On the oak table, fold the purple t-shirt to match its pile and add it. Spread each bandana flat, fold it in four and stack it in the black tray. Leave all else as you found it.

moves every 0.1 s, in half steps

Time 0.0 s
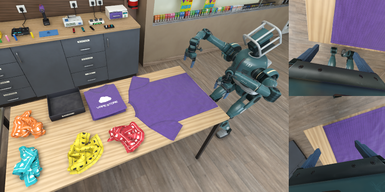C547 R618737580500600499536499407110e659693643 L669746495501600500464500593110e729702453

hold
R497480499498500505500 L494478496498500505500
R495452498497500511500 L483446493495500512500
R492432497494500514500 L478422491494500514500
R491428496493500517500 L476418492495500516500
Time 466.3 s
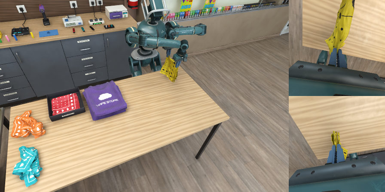C547 R586722549496599509410500457004e514668553 L571721583505599491409500458004e638670616

R529466512 L527476513
R530482514 L530488514e525494530
R532492515 L532494515
R535496516 L535496516
R539498518 L538498517
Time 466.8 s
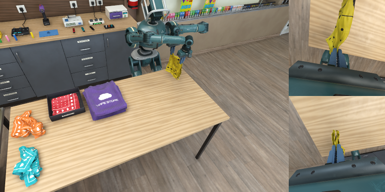C547 R595716553496599510409500458004e522667559 L579717587505599491409500458004e644669624

R541498519 L539500518
R541498519 L539500518
R540500517 L538498517
R539500518 L538498517
R535500516 L533500517
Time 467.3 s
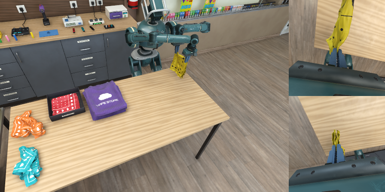C547 R606716558496599510409500458004e534670567 L590717592504599491409500458004e652673634

R521500510 L521500510
R506500504
hold
hold
hold
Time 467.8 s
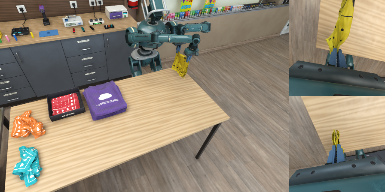C547 R608716559496599510409500458004e538671570 L593717593505599491409500458004e653674636

hold
hold
hold
hold
hold
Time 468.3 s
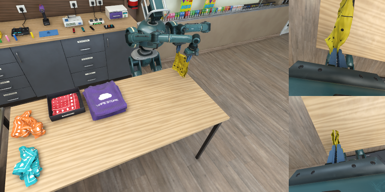C547 R608716560496599510409500458004e538671570 L593717593505599491409500458004e653673636

hold
hold
hold
hold
hold
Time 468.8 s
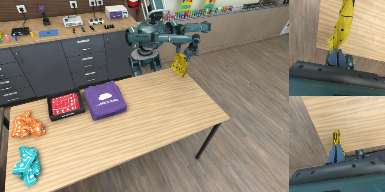C547 R608716560496599510409500458004e537671570 L593717593505599491409500458004e653673636

hold
hold
hold
hold
hold
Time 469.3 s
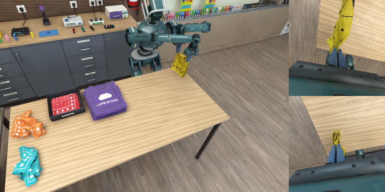C547 R608716560496599510409500458004e537671570 L593717593505599491409500458004e653673636

hold
hold
hold
hold
B500499500
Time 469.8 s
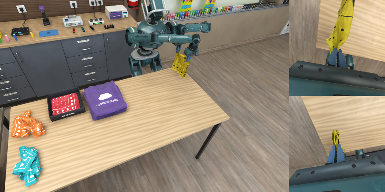C547 R608716560496599510409500458004e537671570 L593717593505599491409500458004e653673636

B500497500
B500495500
B500494500
B499492500
B499490500
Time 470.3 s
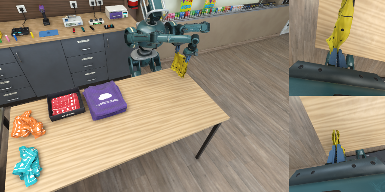C547 R606716558496599510409500458004e535671569 L590717592504599491409500458004e651673635

L498500501 B499489500
B499487500
B499486500
B499484500
B499482500
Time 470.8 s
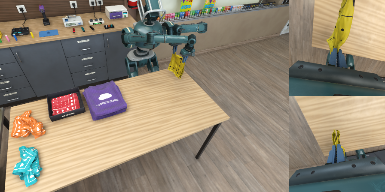C547 R599716556496599510409500458004e528671566 L583717590505599491409500458004e644673632

B499481500
B499479500
B499478500
B499476500
B499475500
